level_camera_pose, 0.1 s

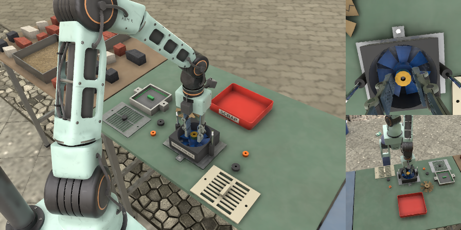R 28 749 714, 0 100 0, 84 0 -54, 35. Base. Camera 812, -4 68 73, 100 6 0
R507687428500600500584500446035 B500500500

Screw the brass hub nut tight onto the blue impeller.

R507687429500600500586500450036
